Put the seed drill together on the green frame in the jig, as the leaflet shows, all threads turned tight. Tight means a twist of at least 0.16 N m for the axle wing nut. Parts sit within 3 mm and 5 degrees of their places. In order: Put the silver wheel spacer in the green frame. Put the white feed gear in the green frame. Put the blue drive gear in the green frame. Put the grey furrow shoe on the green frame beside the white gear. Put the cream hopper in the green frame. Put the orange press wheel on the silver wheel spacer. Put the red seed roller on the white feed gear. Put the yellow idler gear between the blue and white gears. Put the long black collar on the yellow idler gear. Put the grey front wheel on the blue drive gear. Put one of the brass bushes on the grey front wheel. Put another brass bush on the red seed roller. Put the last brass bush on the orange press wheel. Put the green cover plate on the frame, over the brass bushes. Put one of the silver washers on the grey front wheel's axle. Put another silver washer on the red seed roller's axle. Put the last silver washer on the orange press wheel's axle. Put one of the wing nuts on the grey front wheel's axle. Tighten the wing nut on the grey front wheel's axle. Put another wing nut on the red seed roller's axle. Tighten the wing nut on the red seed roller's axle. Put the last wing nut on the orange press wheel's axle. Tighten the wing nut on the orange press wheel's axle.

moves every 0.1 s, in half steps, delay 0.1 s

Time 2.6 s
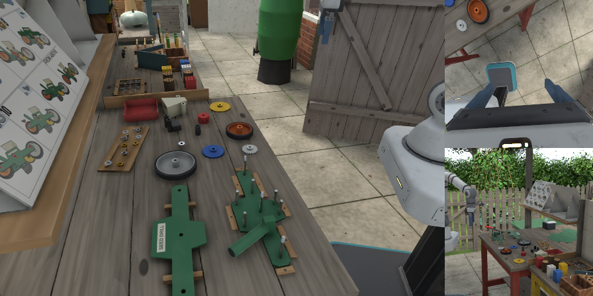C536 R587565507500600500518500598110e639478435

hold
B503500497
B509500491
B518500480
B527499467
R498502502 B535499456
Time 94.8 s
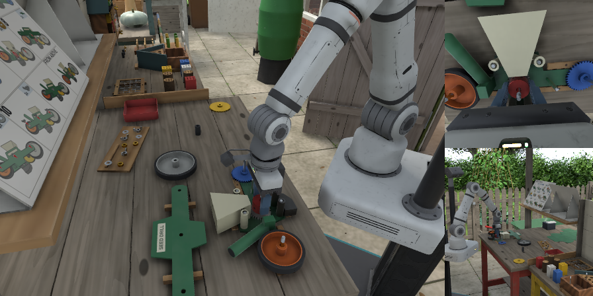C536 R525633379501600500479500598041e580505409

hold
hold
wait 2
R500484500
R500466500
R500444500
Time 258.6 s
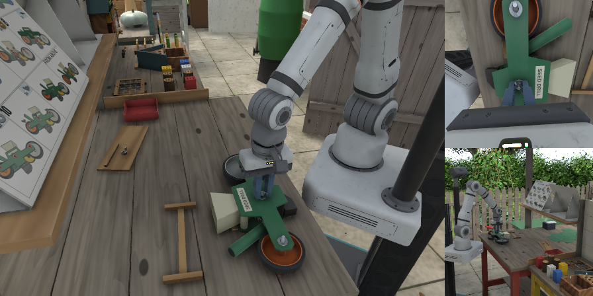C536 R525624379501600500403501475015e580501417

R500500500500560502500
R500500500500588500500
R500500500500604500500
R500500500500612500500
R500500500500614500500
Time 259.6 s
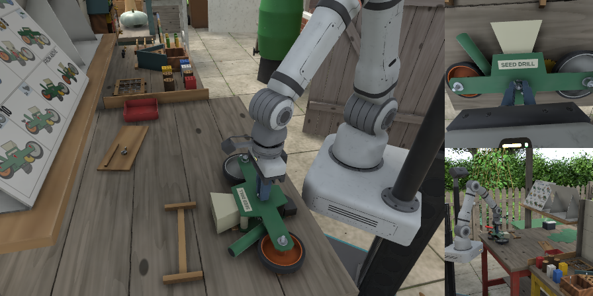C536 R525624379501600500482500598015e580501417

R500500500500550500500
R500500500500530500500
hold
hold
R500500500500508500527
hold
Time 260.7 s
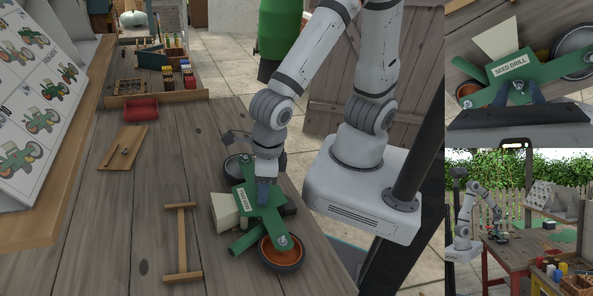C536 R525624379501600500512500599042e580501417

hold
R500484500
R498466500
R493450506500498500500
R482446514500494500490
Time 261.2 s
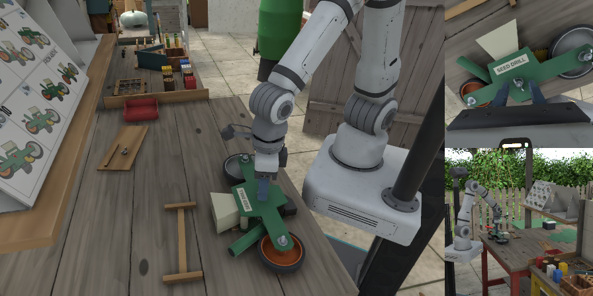C536 R525619379500600500512500599042e582500419

R461462529501488504500
R438484544501482506500
R420498555501478506500
R411502561499474506500
R409500564500472508500
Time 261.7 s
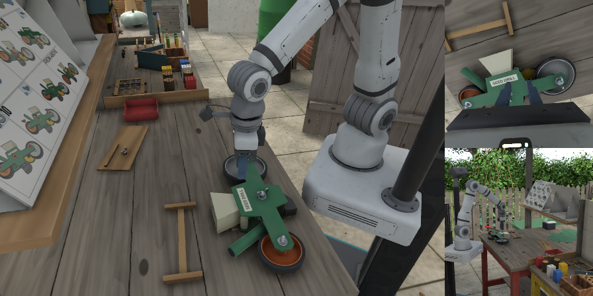C536 R510613389497600500497500600032e581500423

R409500564500472508500
R411502563500474508500
R409502564500474508500
R409500562500472508500
R409500562498472509500
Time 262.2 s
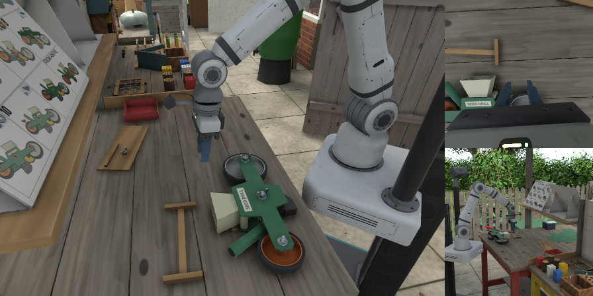C536 R486613406491600497472500596032e569504426

R411500561498474509500
R411500561498474509500
R411500561498474509500
R411500561497472507500
R411500561495472507500
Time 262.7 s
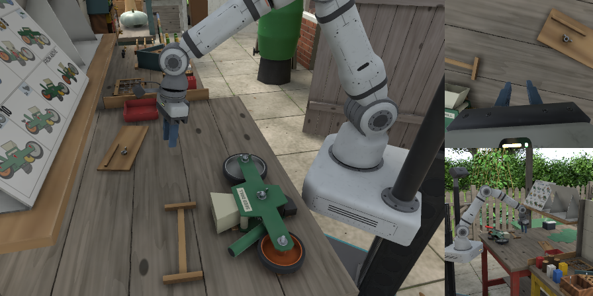C536 R462613422486599491449501586032e554511432

R413500561495474507500
R413500561495474507500
R413500561497474507500
R412508559495474507500
R415516552495474505500
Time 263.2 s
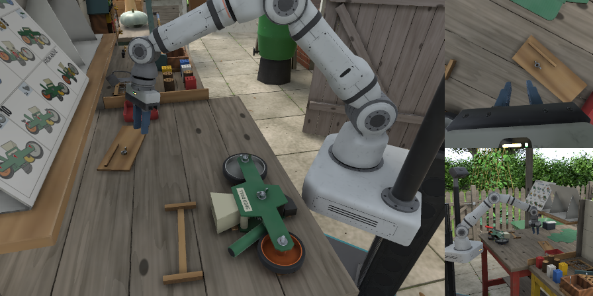C536 R438613438484597483429501571032e537524440

R434538534497482505500
R453556512498490502500
R475552497498496502500
R486540493500498502500
R494526493
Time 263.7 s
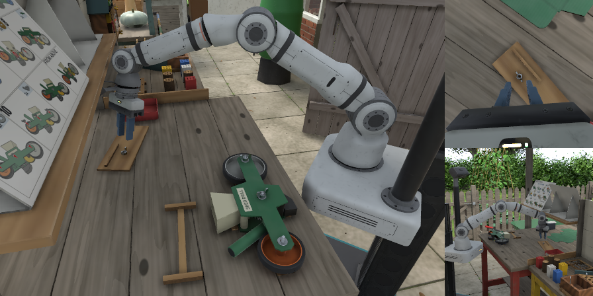C536 R424625444484596478421501562032e523542446

R499516496
hold
R500500500
hold
hold
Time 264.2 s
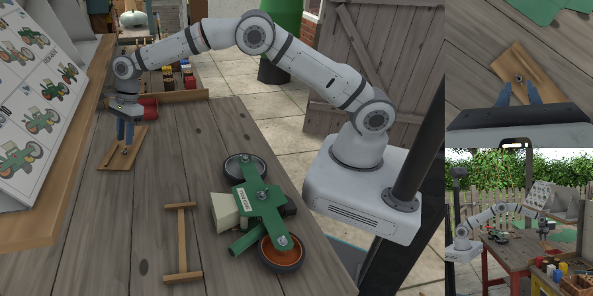C536 R424627443484596478421501561032e522544445

hold
R498508498500500500492
R495520495
R493532493
R492534491
R494532493
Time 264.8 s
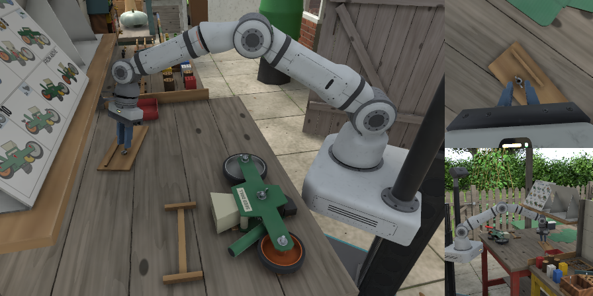C536 R423631442484596479421501561024e520546445

R496526493
R497516495
R499510496
hold
hold
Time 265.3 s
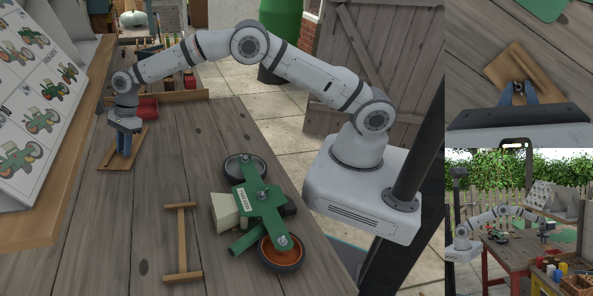C536 R421637441484596479421500562024e518550445

R500504500500498500476
hold
hold
hold
hold
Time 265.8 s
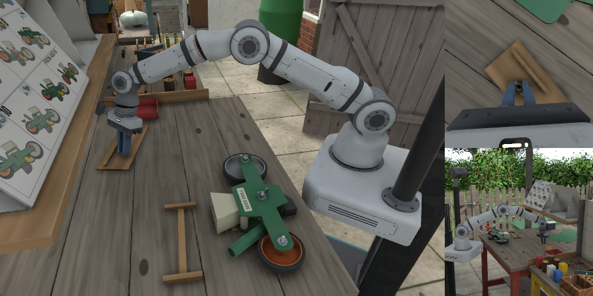C536 R422637440484596478421500561015e518550445

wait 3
R502488502
R506468501
R517434503
R531414500500502500500
R550414484500506500500
R566432464500508500500
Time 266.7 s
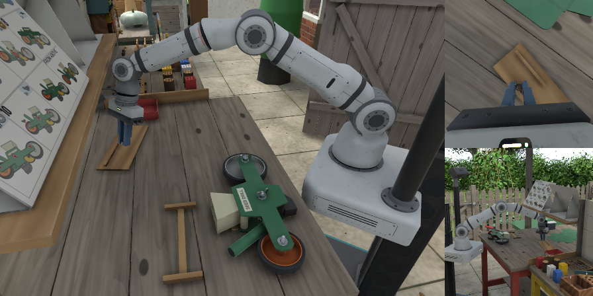C536 R425625441483596478421500561015e523542444

R576460441500512498500
R580484430500516498500
R582496422500516500500
R582498422500516500500
R582498424500516498500
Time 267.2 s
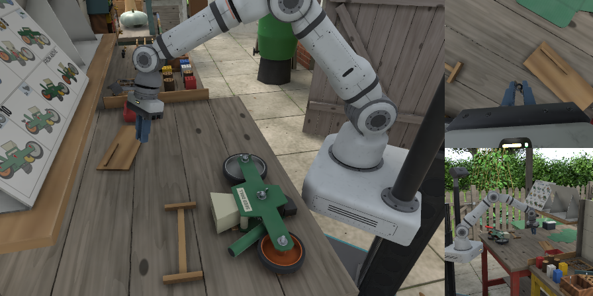C536 R444616426481596481429500570015e541521436

R580498424500516498500
R582496422500516500500
R582496422500516500500
R580498422500516500500
R580498422500516498500
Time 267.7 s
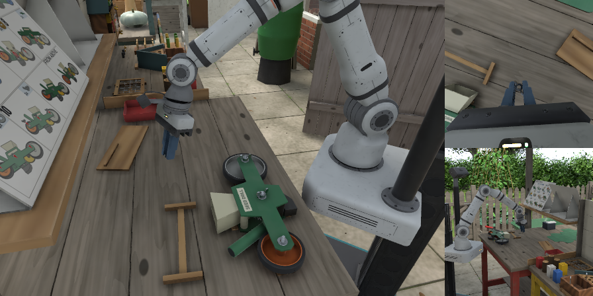C536 R467615405478596484441499580015e557509428

R582498424500516498500
R582498424498516500500
R582498422498518500500
R582498422500518498500
R582498422500516498500
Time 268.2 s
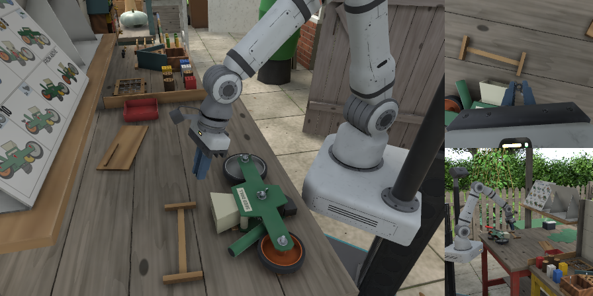C536 R489615385475596488454499589015e572503421

R580498424500516498500
R582498424500516500500
R582498422498516500500
R582498422498518498500
R580498424500518498500
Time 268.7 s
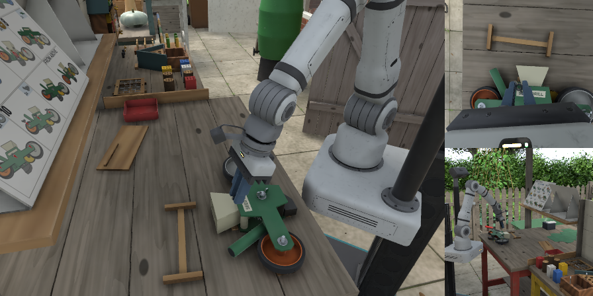C536 R511614365474596492468499595015e583501416

R573498430500516498500
R565500440500514498500
R548506455500510498500
R532514469500506500500
R517518484
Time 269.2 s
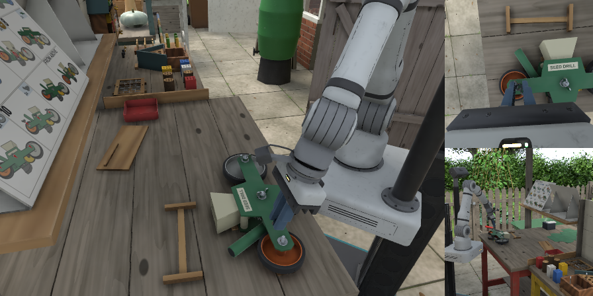C536 R529615348473596496481499598015e588501410

R505514495
R500506500
hold
hold
R500500500
hold
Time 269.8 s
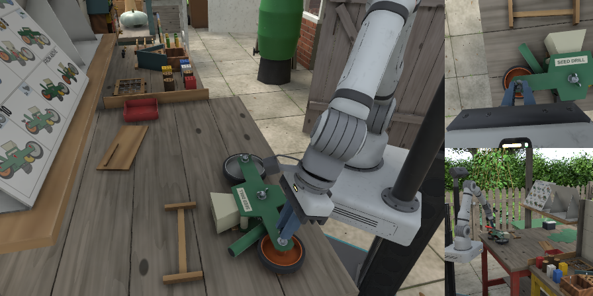C536 R531617346473596496482499598015e588502407

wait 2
R500508502
R500514502498500500500
R500518500
R500516500
R500514500
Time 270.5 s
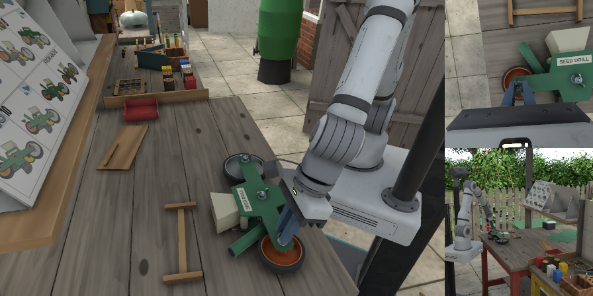C536 R531620346473596495482500598015e587502406

R500512500
hold
hold
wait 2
R500500500500506500500
R500500500500512500500
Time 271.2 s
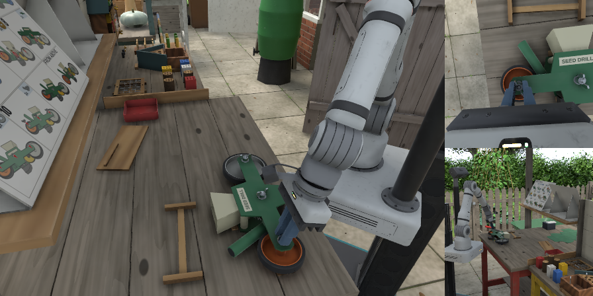C536 R531622346473596495482500598015e586503405

R500500502500520500500
R500500502500528500500
R500500502500534500500
R500500502500536500500
R500500502500536500500
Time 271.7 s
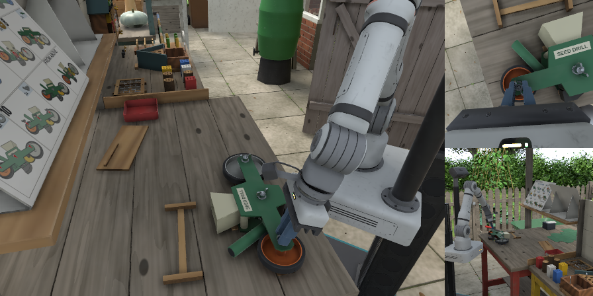C536 R531622346472596501502499600015e586504403

R500500502500536500500
R500500502500536500500
R500500502500536500500
R500500502500532500500
R500500502500528500500
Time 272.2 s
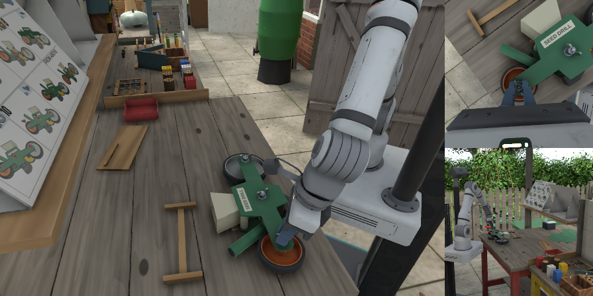C536 R531622346474596510535499594015e584505400

R500500500500522500500
R500500500500516500500
R500500500498510500500
R500500500500504500527
R500500500500502500500
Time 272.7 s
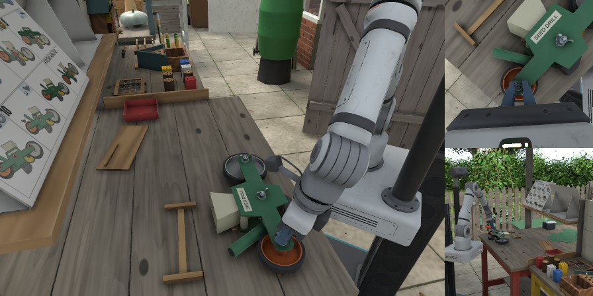C536 R531622347477596515552500586015e583506398

hold
hold
hold
hold
hold
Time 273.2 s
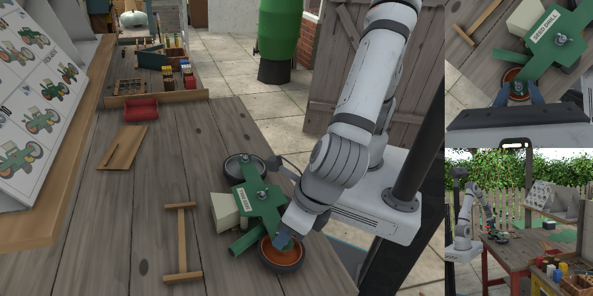C536 R531622347477596515553500585042e583506398

R500500500497496496500
R502500500494494491500
R502500500490490484500
R502502498490486480500
R502500498489484478500
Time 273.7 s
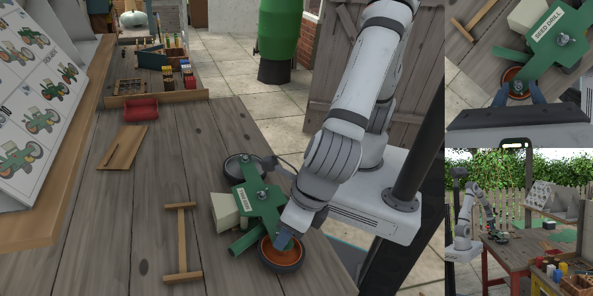C536 R531622346482598510549500587042e582506400

R502500498490486480500
R502500500492488483500
R502500500495492487500
R502500500496494493500
R500500500497498496500
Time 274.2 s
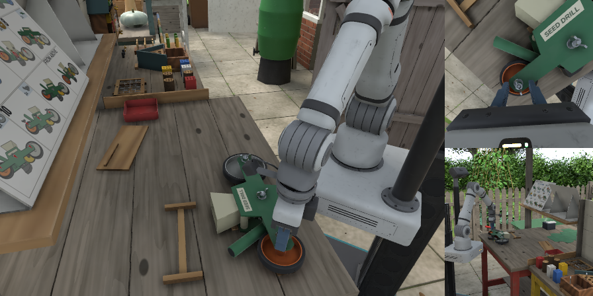C536 R532623346499600502538499592042e579506402

hold
hold
hold
R487498515500490500500
R475498528500480500500
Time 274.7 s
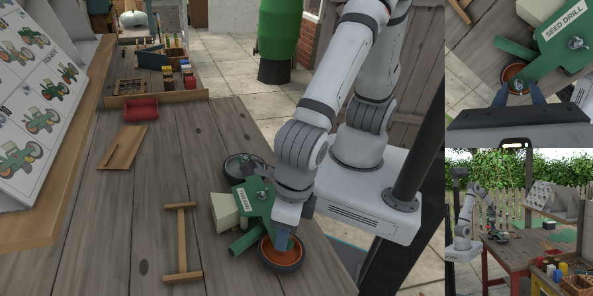C536 R532623346500600500537500593042e579506402

R477498537500476500500
R490500539500476500500
R502500538500478500500
R511500534502478500500
R537500521502478500500
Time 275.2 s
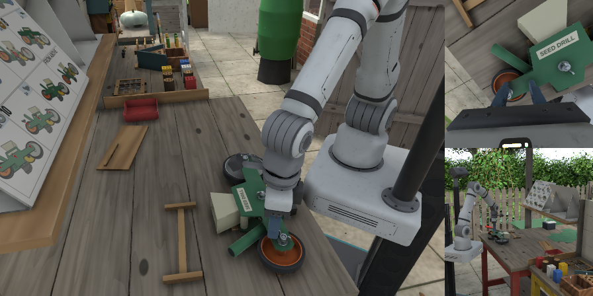C536 R528622354500600500518500598042e578505406

R559500500500476500500
R549500482500476500500
R522500469500476500500
R498500462500478498500
R486500462500478500500
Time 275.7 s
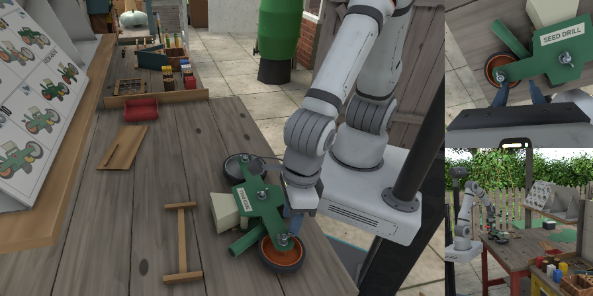C536 R537622354500600501497499600041e583503407

R459500470500478500500
R433500481500476500500
R437502503498476500500
R460502523500478500500
R481498535500478500500
